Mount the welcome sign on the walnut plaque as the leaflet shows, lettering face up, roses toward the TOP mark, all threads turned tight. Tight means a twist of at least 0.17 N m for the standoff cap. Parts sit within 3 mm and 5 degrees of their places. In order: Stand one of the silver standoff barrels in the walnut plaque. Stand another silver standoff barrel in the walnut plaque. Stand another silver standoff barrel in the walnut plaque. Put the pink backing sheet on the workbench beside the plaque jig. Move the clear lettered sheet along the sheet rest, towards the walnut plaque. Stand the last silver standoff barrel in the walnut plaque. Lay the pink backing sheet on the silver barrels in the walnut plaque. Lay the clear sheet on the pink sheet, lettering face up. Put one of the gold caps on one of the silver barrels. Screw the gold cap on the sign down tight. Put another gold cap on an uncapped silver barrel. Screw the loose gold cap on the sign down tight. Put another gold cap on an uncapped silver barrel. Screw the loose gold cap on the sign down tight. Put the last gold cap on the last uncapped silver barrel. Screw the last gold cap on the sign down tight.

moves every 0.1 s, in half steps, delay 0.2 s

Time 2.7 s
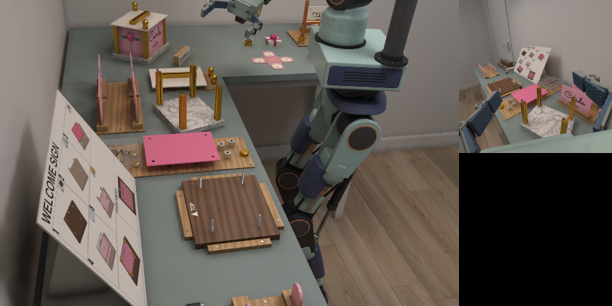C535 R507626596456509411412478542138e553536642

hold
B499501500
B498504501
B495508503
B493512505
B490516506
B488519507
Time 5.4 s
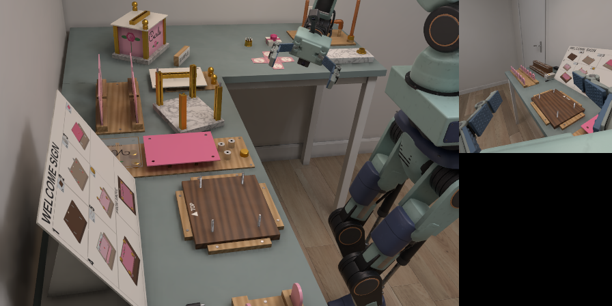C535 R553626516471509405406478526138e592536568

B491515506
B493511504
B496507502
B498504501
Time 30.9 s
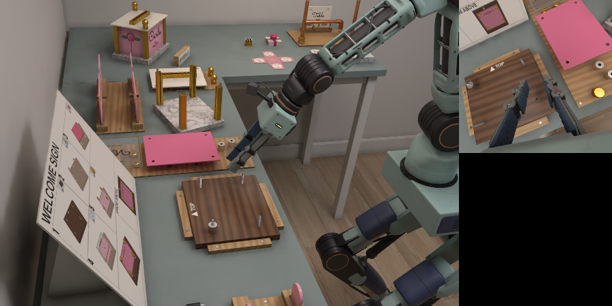C535 R516671487444583498497501600032e627566506

R518508606501516496500
R519512604501518496500
R520512598501516496500
R517512581500512498500
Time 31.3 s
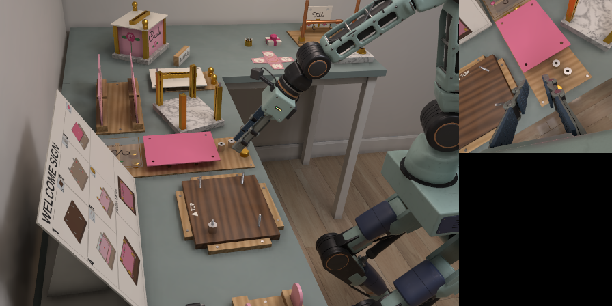C535 R521673513447584505511501599032e630565510

R513508556502510498500
R506504530
hold
hold
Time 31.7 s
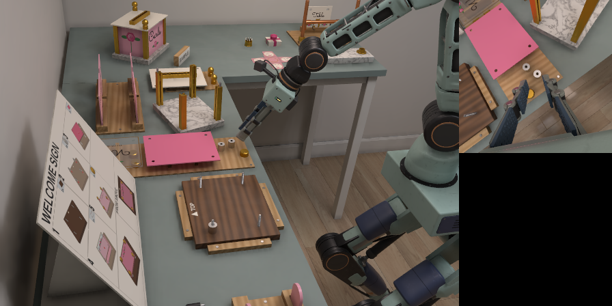C535 R524675529448585510520500598032e631565512

hold
R492514500
R483528503
R479534504
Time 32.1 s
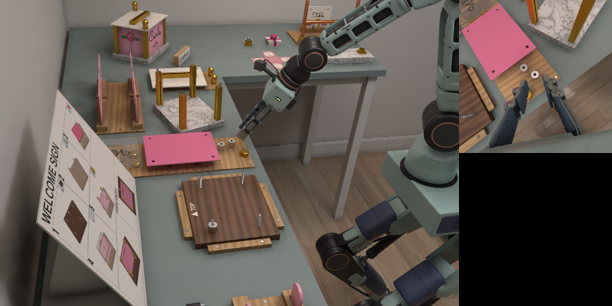C535 R524675529449585511520500598032e631565512

R481532504
R483530504
R485526503e474510517
R491514502e486506516
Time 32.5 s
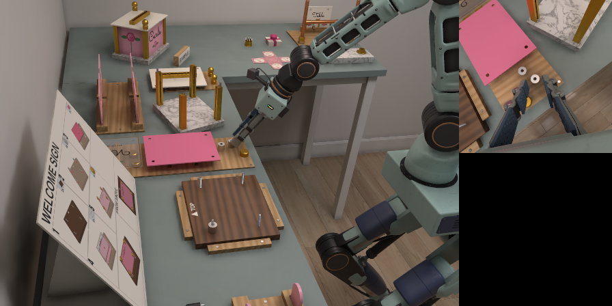C535 R520682530449585511520500598032e623567514

Re497500505
hold
R500500500500500500476
R500500500
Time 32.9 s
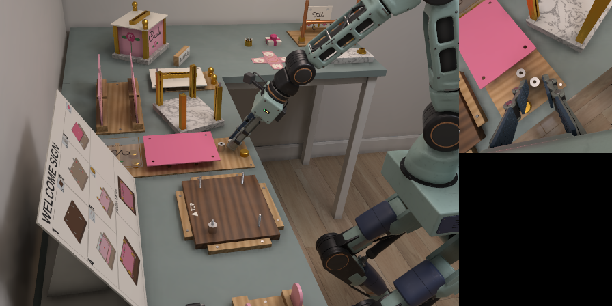C535 R518685531449585511520500598032e620568516

hold
hold
hold
hold
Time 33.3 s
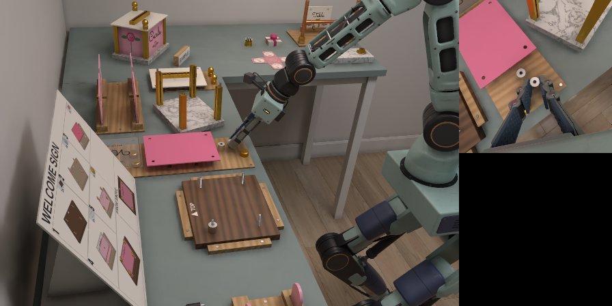C535 R518685531449585511520500598018e619568516

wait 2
R502470498
R507438495
R513422476500496500500
R517428450498490500500
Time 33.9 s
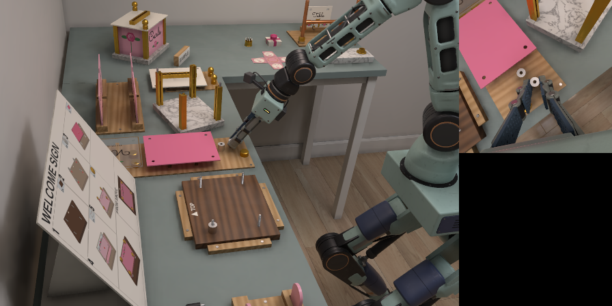C535 R518685531449585511520500598018e621567516

R520456425500486500500
R523482405500482500500
R525500395500480500500
R525500393498480500500
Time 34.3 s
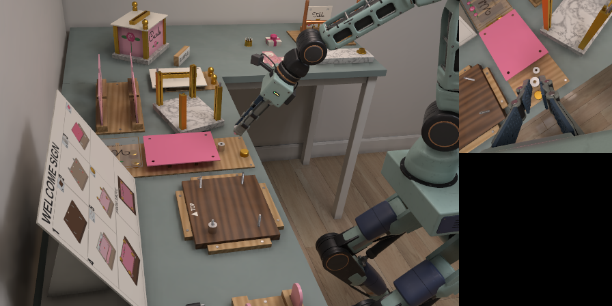C535 R522669521448585508514500599018e633564512

R525502395498482498500
R525500393498480500500
R525500395500480500500
R525500395500480500500
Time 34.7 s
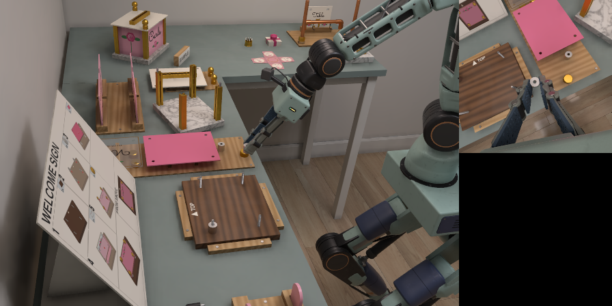C535 R527668498448585500500500600018e638563508

R523502394498480500500
R525502395498480500500
R524500397498480500500
R523500403500482500500
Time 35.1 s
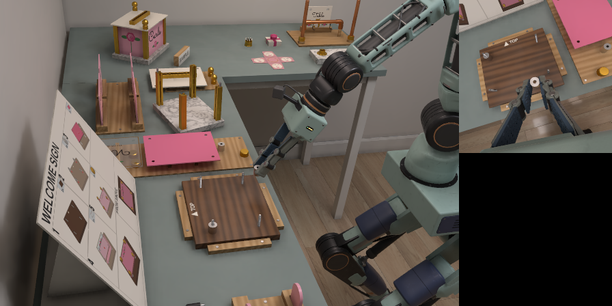C535 R533668475448585493485500599018e639563506

R519502422500486500500
R514500444498490500500
R508500471498494500500
R502500490
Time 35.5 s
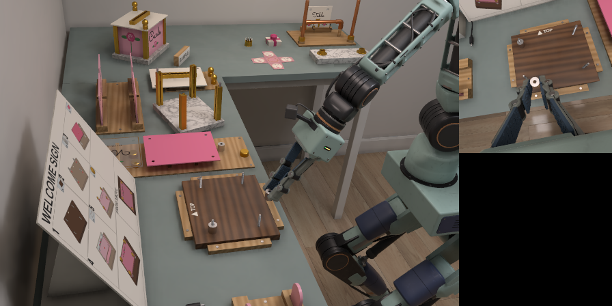C535 R538668455449585487473499596018e637564504

hold
hold
hold
R479510491
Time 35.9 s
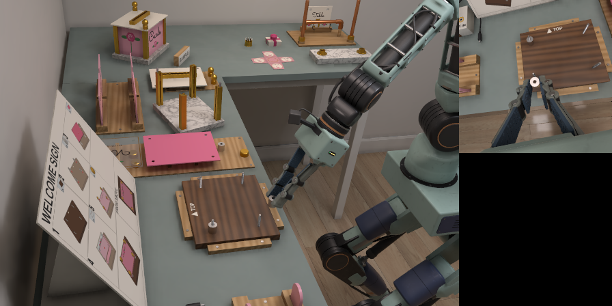C535 R539669451450585484470500596018e636564504

R463522484e440512505
R466526485
R483518494
R495516495
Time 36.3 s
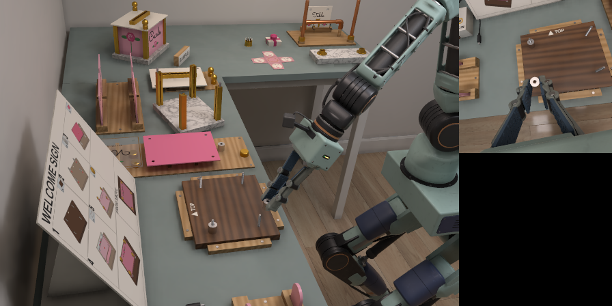C535 R535671449450585485470500595018e629565504

R498518500
R500512500
hold
hold
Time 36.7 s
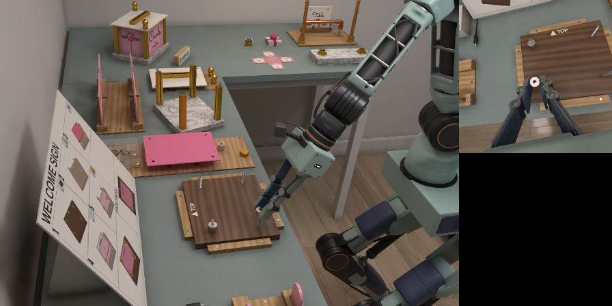C535 R532675448450585485470500596018e624566504

hold
R500514500
R500528500
R500532500
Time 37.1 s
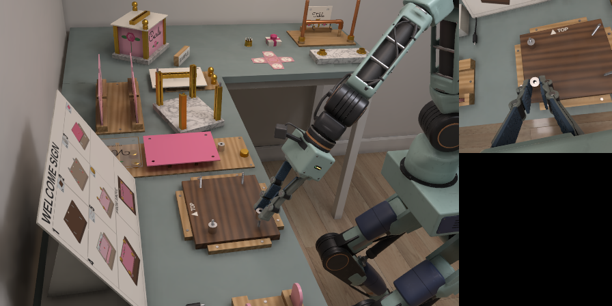C535 R532675448450585484470500596018e624566504

R500526500
R500516500
hold
hold
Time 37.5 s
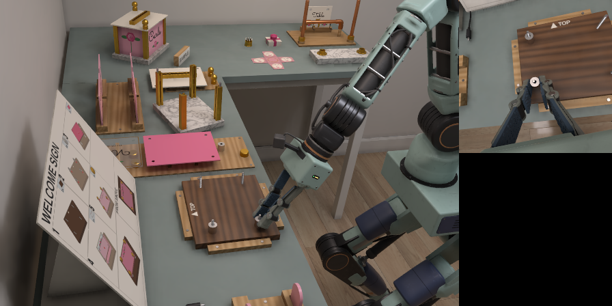C535 R532682449450585485470500596018e620568503

R502502500500500498514
hold
R500502500500500500500
hold
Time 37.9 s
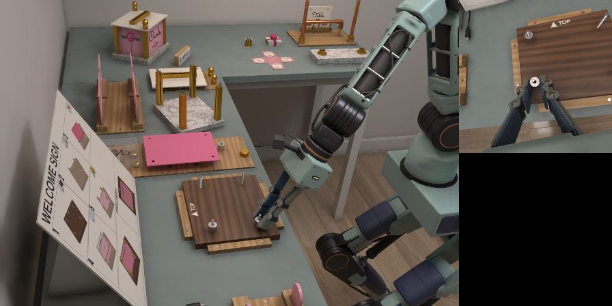C535 R532682449450585485471500596020e620568503

R500494500
R499468506
R497442516500502500500
R490446549500508500500
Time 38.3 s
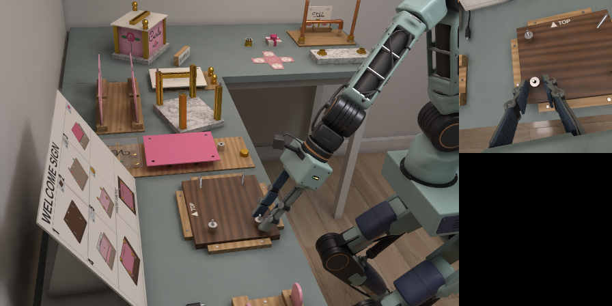C535 R532681449450585485470500596032e620568503

R482468582500514500500
R478486604500518500500
R477496610500520500500
R478500612500520498500
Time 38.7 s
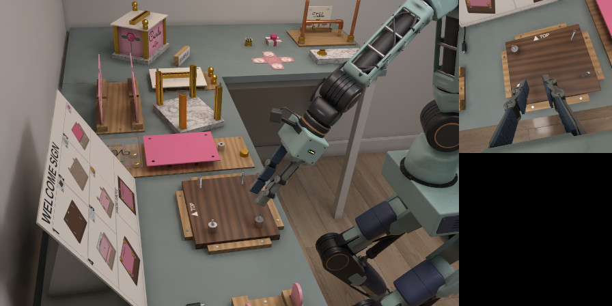C535 R530672459449585487476500597032e628565506

R478500610500520500500
R478500610502520500500
R478502610502520500500
R478504610502520500500
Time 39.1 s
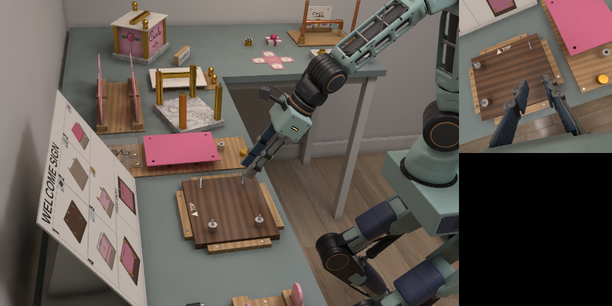C535 R525671482448585494490501600032e632564509

R478508610500518500500
R479512606500518502500
R480514602502518502500
R484512583502516502500
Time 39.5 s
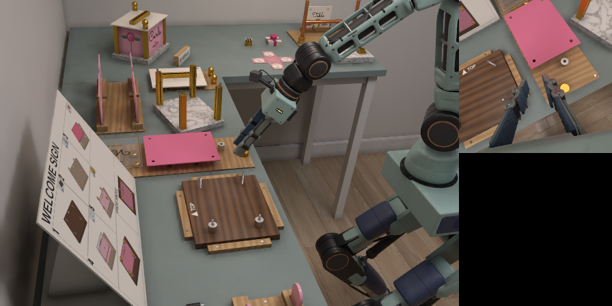C535 R520673509448585503506501600032e630565513

R489508561502512500500
R494502529
hold
hold
